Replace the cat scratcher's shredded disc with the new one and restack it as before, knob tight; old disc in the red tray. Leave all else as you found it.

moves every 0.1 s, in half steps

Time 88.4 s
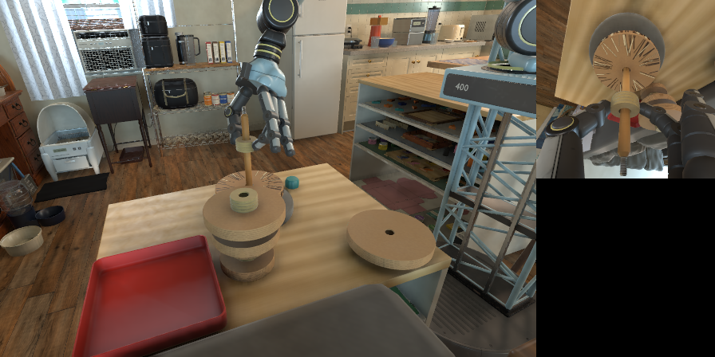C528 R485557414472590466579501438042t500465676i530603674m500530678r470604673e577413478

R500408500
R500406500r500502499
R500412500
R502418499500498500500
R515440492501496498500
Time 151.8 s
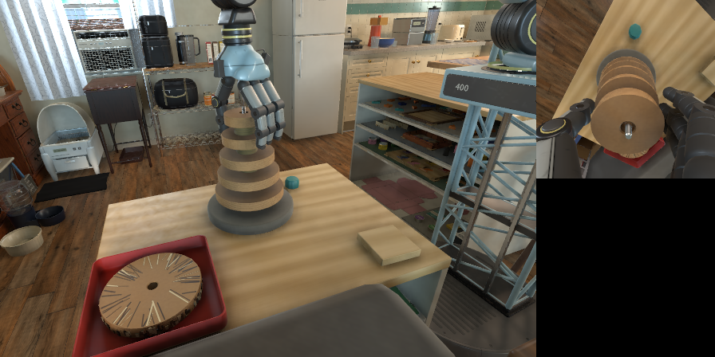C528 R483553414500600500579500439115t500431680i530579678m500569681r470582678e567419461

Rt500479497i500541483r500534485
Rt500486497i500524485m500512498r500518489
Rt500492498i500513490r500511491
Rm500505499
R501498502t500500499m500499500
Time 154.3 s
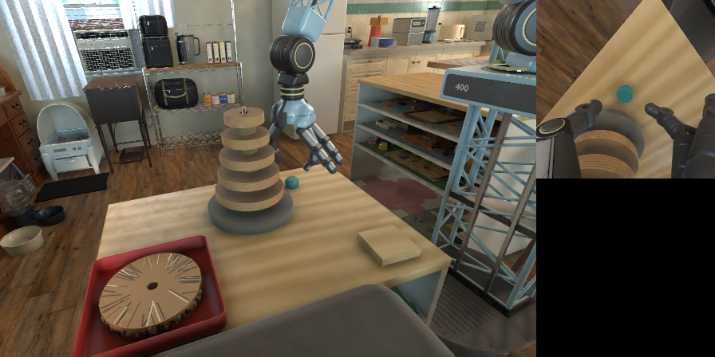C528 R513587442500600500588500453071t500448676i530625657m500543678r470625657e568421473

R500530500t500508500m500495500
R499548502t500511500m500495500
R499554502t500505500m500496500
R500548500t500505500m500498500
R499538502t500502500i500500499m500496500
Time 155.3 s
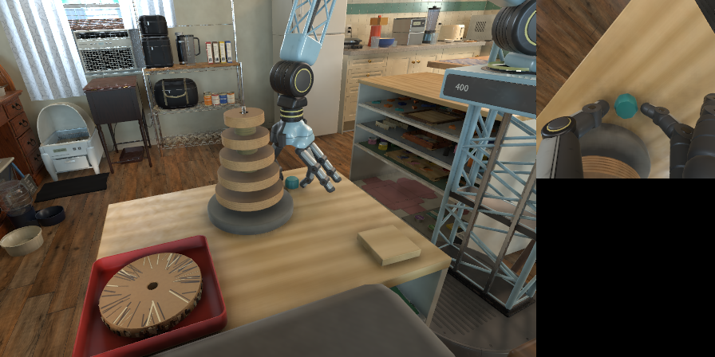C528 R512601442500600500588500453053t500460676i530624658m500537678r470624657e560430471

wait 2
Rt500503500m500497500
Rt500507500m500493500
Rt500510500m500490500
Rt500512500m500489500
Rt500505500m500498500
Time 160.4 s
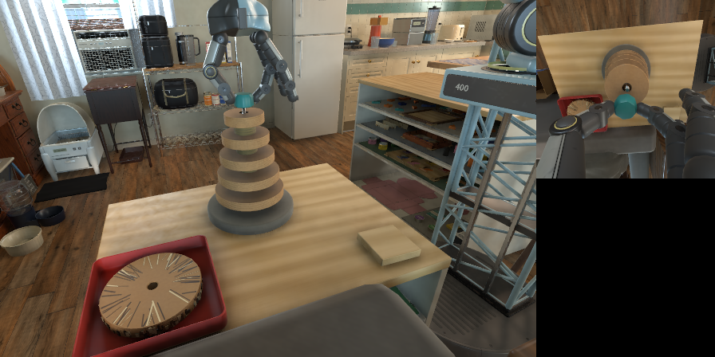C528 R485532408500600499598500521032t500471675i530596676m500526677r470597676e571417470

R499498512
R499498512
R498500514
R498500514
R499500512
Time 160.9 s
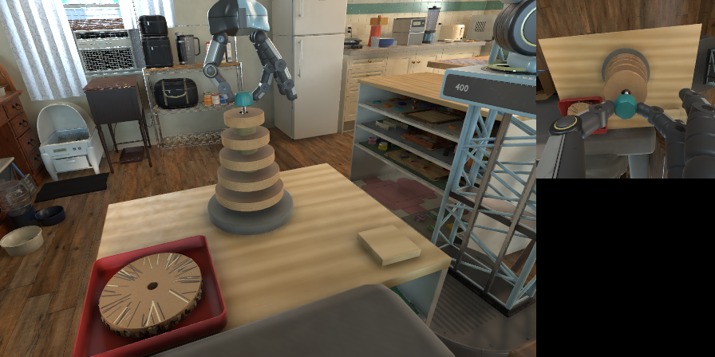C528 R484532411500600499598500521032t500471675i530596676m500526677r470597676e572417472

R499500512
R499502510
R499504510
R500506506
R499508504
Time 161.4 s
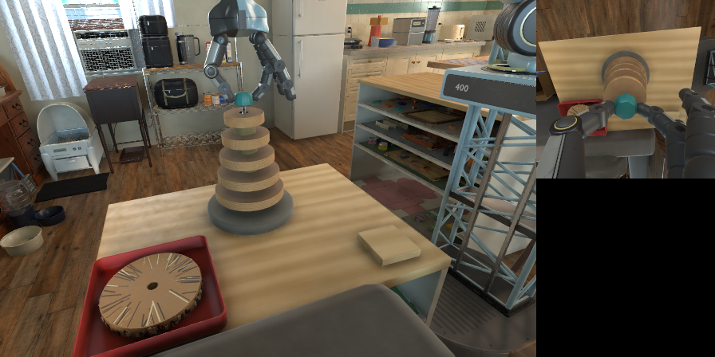C528 R484533413500600499598500522032t500471675i530596676m500526677r470597676e572417473

R499510502
R500512500
R500512500
R500512500
R500512500
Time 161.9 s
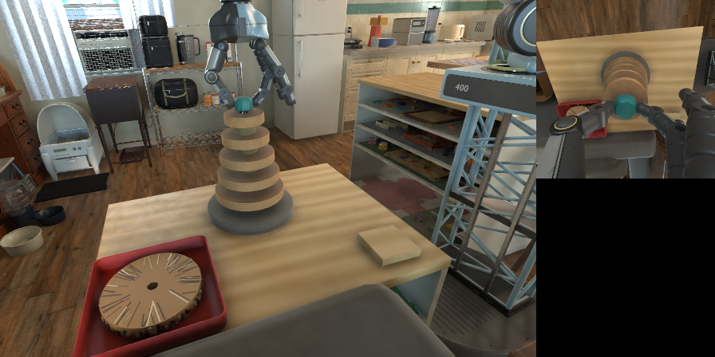C528 R484536413500600499598500522032t500471675i530596676m500526677r470597676e571418473

R499512502
R499514502
R500500500
hold
hold
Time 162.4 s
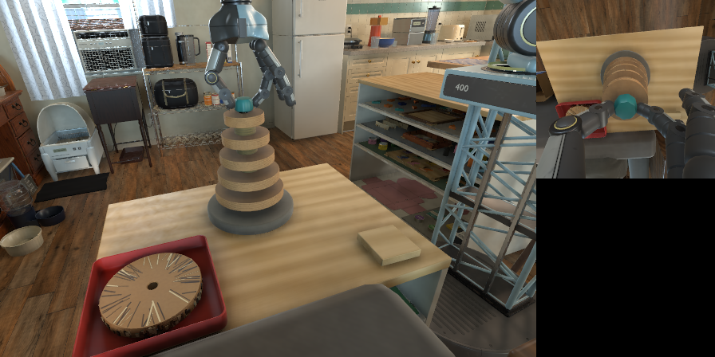C528 R484536413500600500598500522032t500471675i530596676m500526677r470597676e571418473

hold
hold
hold
R499502502500538500500
R499502502500576500500
R499502502502596501500
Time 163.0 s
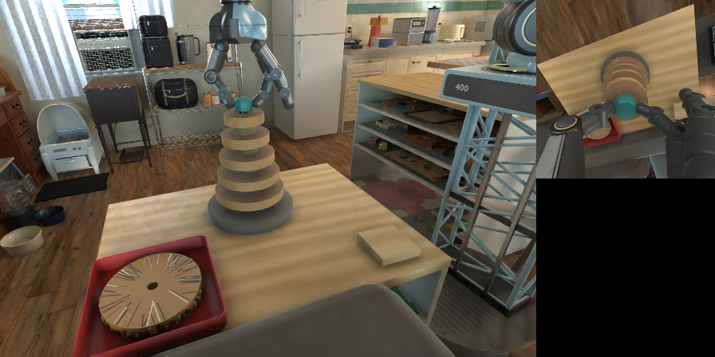C528 R484536413500600499599500489032t500471675i530596676m500526677r470597676e572416470

R499502502502598501500
R499502502500598500500
R501502502500600500500
R501502502500598500500
R501502502500598500500
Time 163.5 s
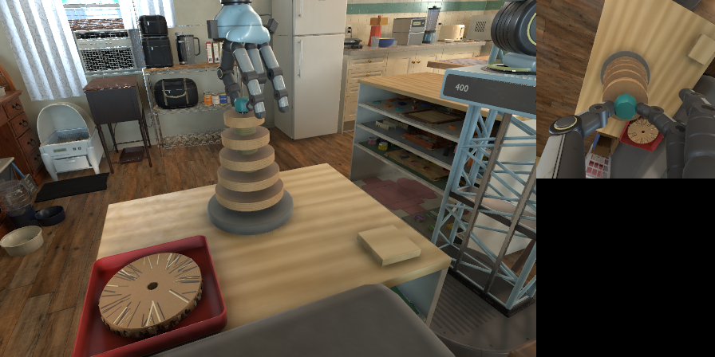C528 R484536413500600499557500418032t500471675i530596676m500526677r470597676e575412460

R501502502500598500500
R501502502501598498500
R501502502501598498500
R502502501502598499500
R502502501502598501500
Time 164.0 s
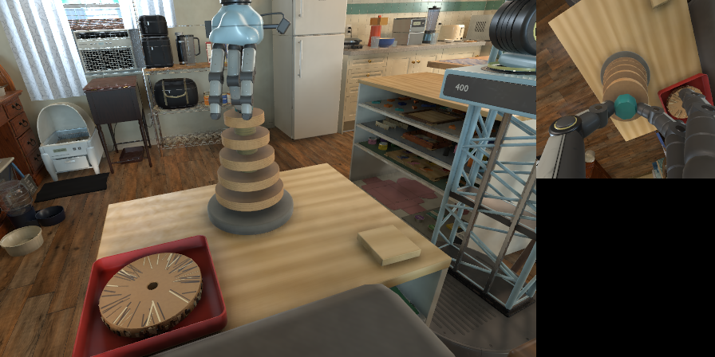C528 R484536413500600500476500403032t500471675i530596676m500526677r470597676e578409451

R502502501500598500500
R502502501500598500500
R502502501501598498500
R502502501501598498500
R502502501500598500500e506498471
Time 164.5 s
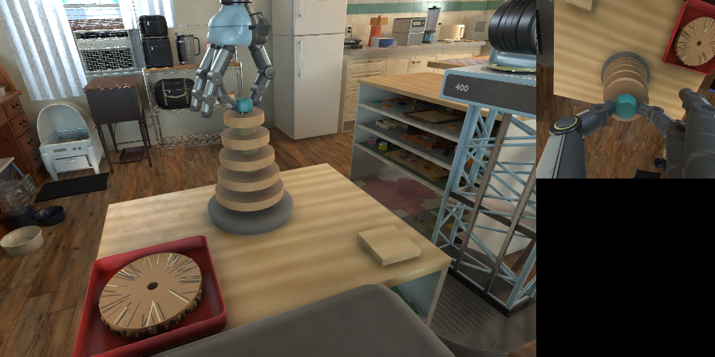C528 R484536413500600499411500454032t500471675i530596676m500526677r470597676e580408442

R502502501500598500500
R500502500501596498500
R500502500501596498500
R500502500501598498500
R500502500502598501500
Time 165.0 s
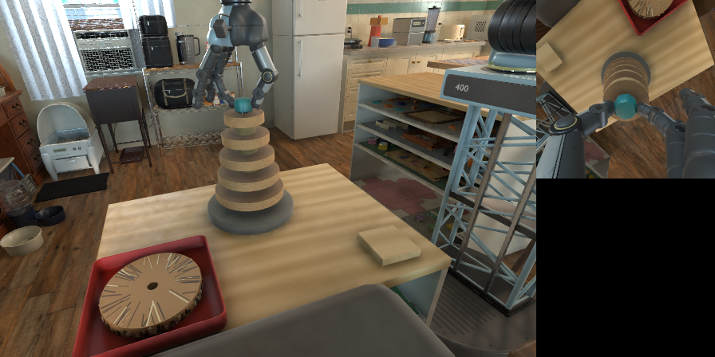C528 R484536413500600499407500537032t500471675i530596676m500526677r470597676e582407434

R500502500501596498500
R500500500500596500500
R500500500500598500500
R500500500500598500500
R500500500501596498500
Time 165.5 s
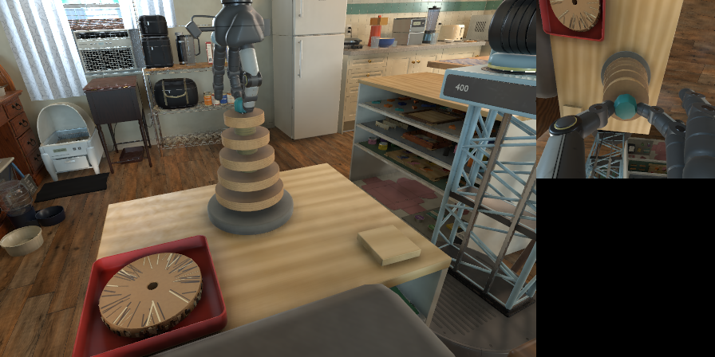C528 R484536413500600499467500594032t500471675i530596676m500526677r470597676e584408425

R500498500501596498500
R500498500501598498500
R500498500500598500500
R498498499500596500500
R500496500500596500500
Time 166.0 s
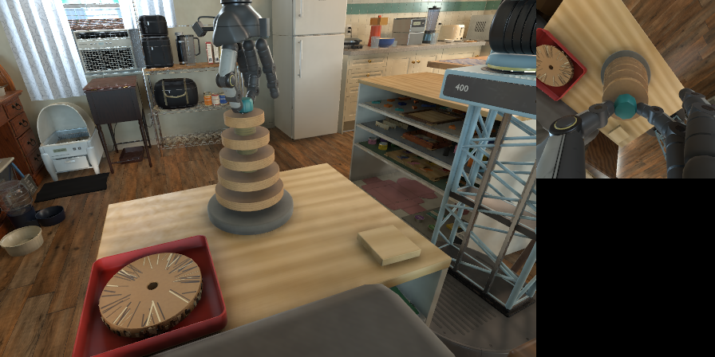C528 R484536413500600500549500587032t500471675i530596676m500526677r470597676e585410415

R498496499500596500500
R498496501500596500500
R499494502500590500500e504508472
R499494502500560500500
hold
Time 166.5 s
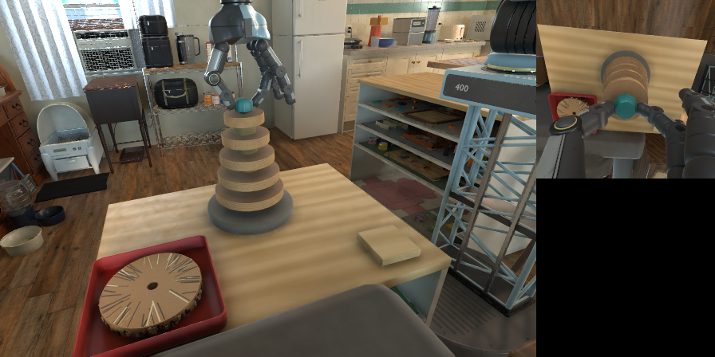C528 R484536413500600500593500536032t500471675i530596676m500526677r470597676e586412407

hold
hold
R499494502500500500500t500514496m500479493
Rt500499500m500499500
R498498501m500501500
R498504499501494502500
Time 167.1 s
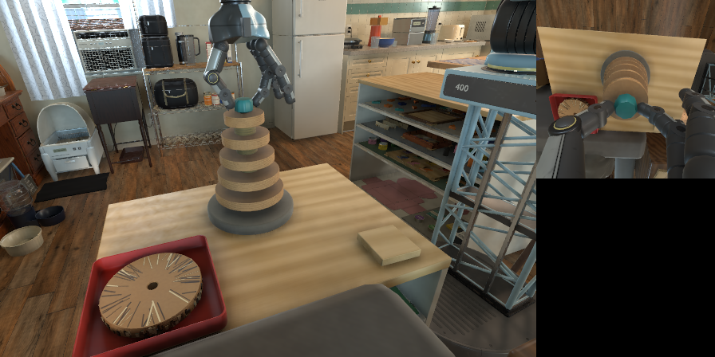C528 R484536413500600500593500536036t500469676i530596676m500529678r470597676e586412407

R498506499501462502500t500500499
R501504498500428500500t500499500m500499500
R500502500500408500500t500494500i500502499m500503500r500502499
R499502502500404500500t500491501i500515492m500508500r500514492
R500500500500404500500t500491500i500517490m500510499r500520487
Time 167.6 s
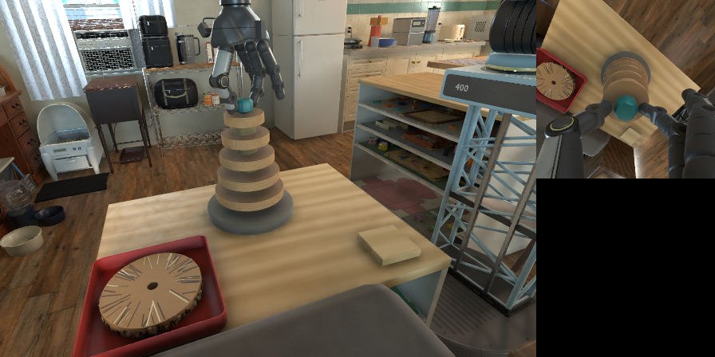C528 R484537413500600501551500586047t500464676i530604672m500534678r470604672e585411413

R502498501500404500500t500495500i500516490m500506500r500520487
R502498501500404500500i500513491m500502500r500514489
R501500498500404500500i500512490r500509493
R500500500498406499500i500509492r500504496
R500500500498406499500
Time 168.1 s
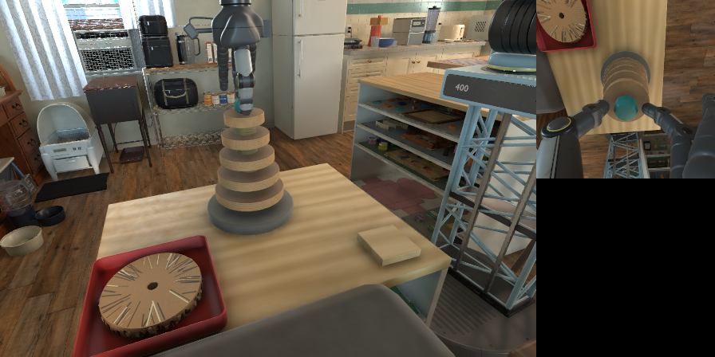C528 R484537413500600500471500596054t500460676i530622659m500538678r470621660e584409422

R501500502500406500500r500504496
R500500500500404500500r500505496
R500500500500404500500
R500500500500406500500i500501500
R502500501500406500500r500501499
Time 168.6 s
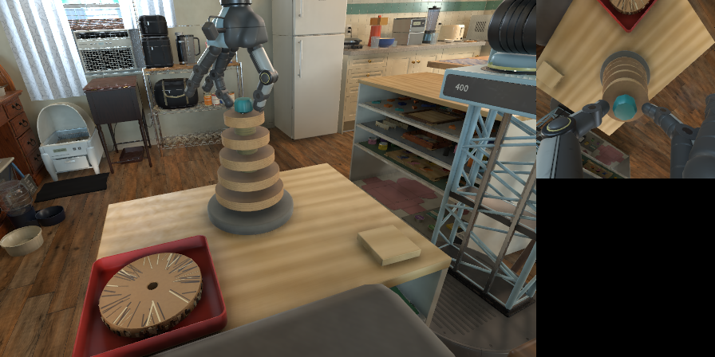C528 R484537413499600501409499542054t500460676i530625656m500538678r470625657e582408430

R500500500498406499500
R499500502498406499500
R499500502500406500500
R502500499500404500500e491502539
R501500498500404500500
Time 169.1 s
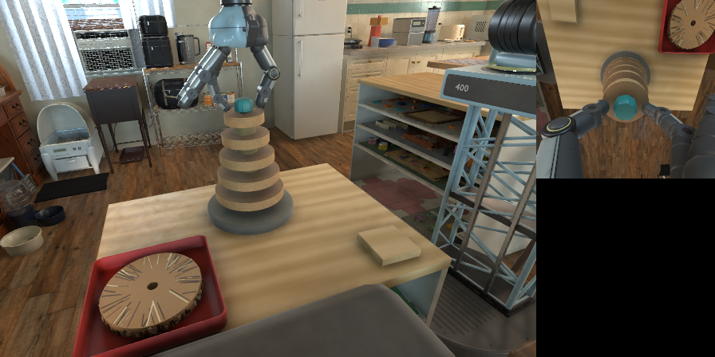C528 R484537413499600500408500461054t500460676i530625657m500538678r470625657e580408439

R499500502500406500500
R499500502500406500500
R500498500501404498500
R500500500501404498500
R500500500500406500500
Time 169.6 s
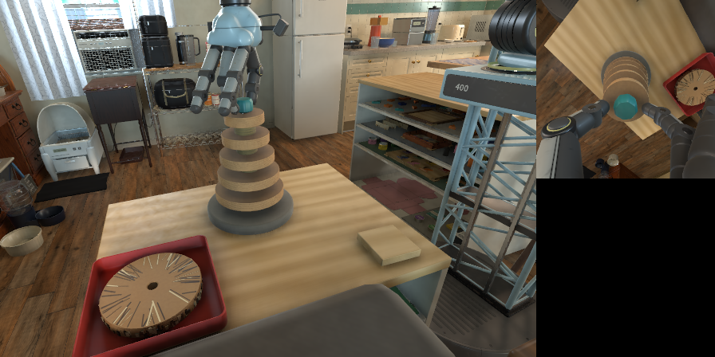C528 R484537413500600501468501405054t500460676i530625657m500538678r470625657e578409448

R500500500500406500500
R500498500500406500500
R500500500500404500500
R500500500498404499500
R502500501498406499500
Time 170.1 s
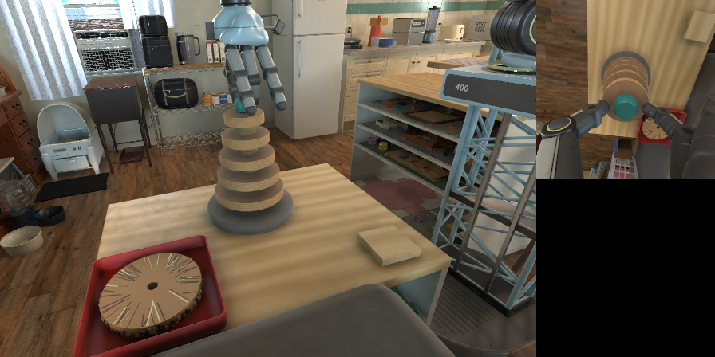C528 R484537413500600500549500413054t500460676i530625657m500538678r470625657e576411457

R500500500500406500500e487516544
R500502500500412500500
R500500500500442500500
hold
hold
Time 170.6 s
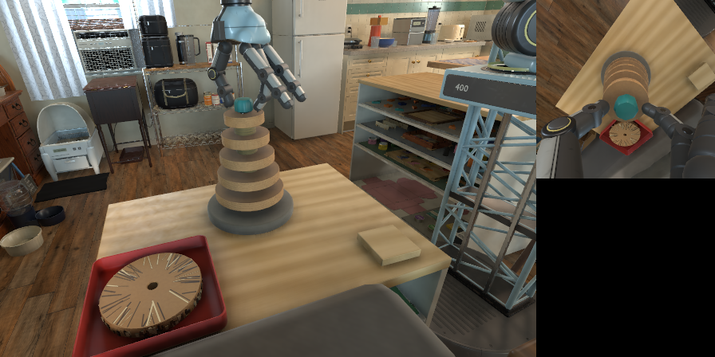C528 R484537413499600500585501448054t500460676i530625657m500538678r470625657e574414464

hold
hold
R500500500500500500500t500503500m500497500
R500500500t500506500m500493500
Rt500510500m500490500
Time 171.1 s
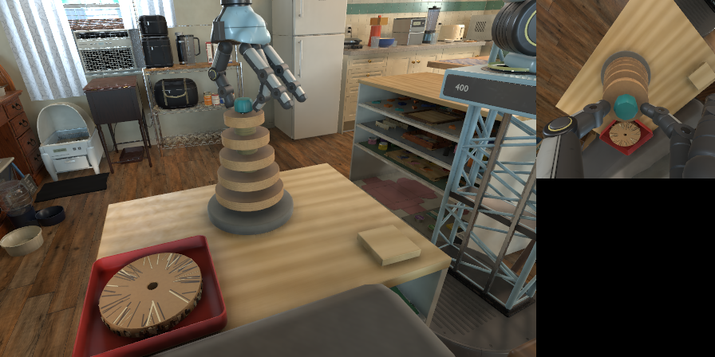C528 R484537413500600500585501447047t500464676i530625657m500534678r470625657e574414464

Rt500511500m500489500
Rt500506499i500499501m500491498r500498502
Rt500514496i500496504m500478493r500495504
Rt500522491i500492507m500464484r500493506
Rt500525490i500491507m500462482r500493506
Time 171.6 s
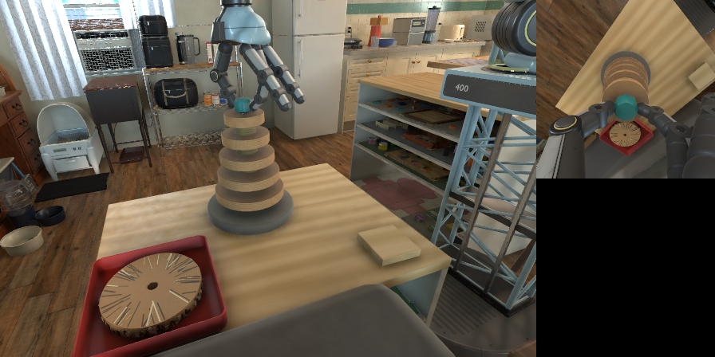C528 R484537413500600500585500447032t500471675i530620661m500527677r470619662e573414464

R500498500500520500500t500526490i500492507m500460482r500492506
R500498500500556500500i500492506r500492506
R500498500500584500500i500492505r500492506
R500498500500596500500i500492505r500492505
R500498500500596500500i500493504
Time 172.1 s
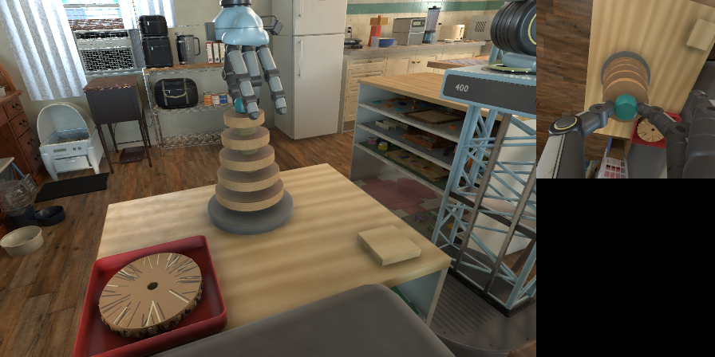C528 R484537413500600500542500409032t500472675i530607670m500527677r470607670e575412459

R500498500500596500500i500492504r500497502
R500498500502596501500i500493504r500495502
R500498500502596501500i500493503r500495503
R500498500502596501500i500494503r500497502
R500498500500596500500r500496502
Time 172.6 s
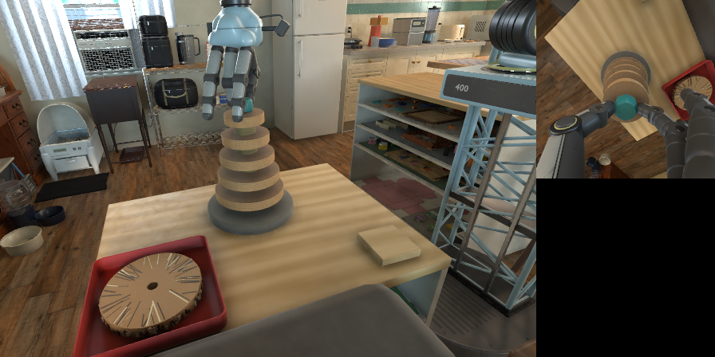C528 R484537413500600500460500408032t500472675i530597675m500527677r470602673e578409449

R500498500500596500500i500497501r500498501
R500498500500596500500
R500498500502596501500r500499500
R500498500502596501500
R500498500500596500500
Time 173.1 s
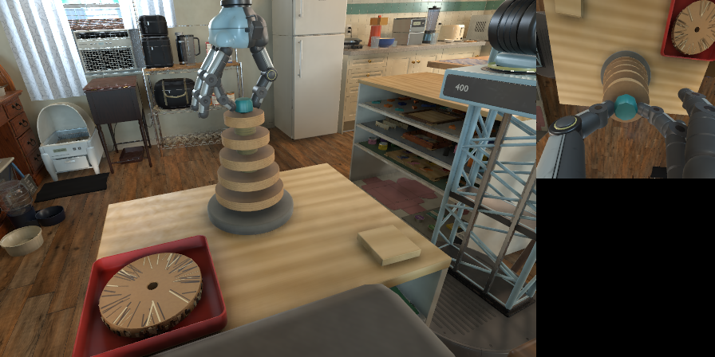C528 R484537413500600500405500469032t500471675i530594676m500526677r470598675e580408440

R500498500500596500500r500497501
R498500499500596500500
R498498499500596500500
R498498499500596500500
R498500499500596500500
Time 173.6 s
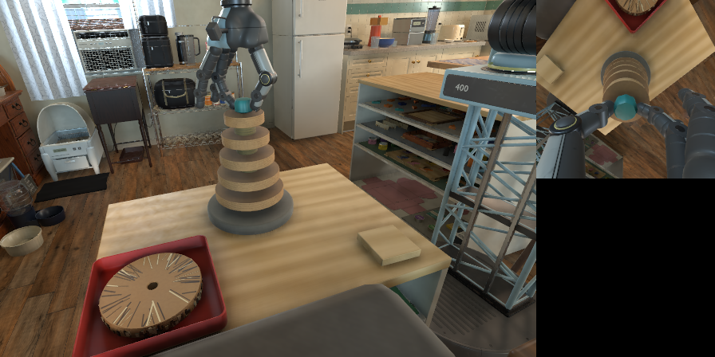C528 R484537413500600500413500550031t500471675i530594676m500526677r470596676e582408431

R498500499500596500500
R498500499500596500500
R498500499500596500500e505504470
R498500499500596500500
R498500499500596500500
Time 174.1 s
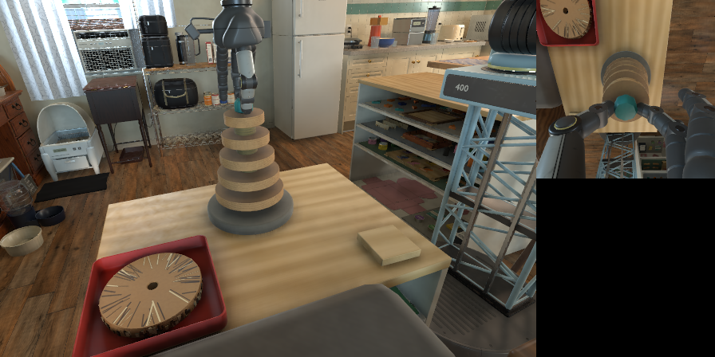C528 R484537413499600500480500598032t500471675i530594676m500526677r470596676e583408423

R498500499501596498500
R498500499501596498500
R498500499500596500500
R498500499502596501500
R498500499500596500500
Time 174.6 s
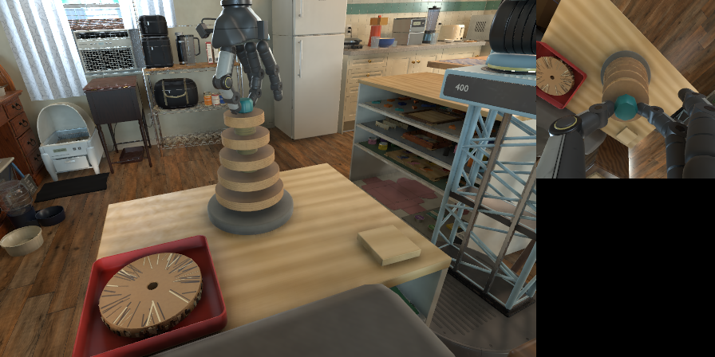C528 R484537413500600500560500580032t500471675i530594676m500527677r470596676e585410414

R498500499500596500500
R498500501500596500500
R498500501500596500500
R498500501500596500500
R500500500500576500500
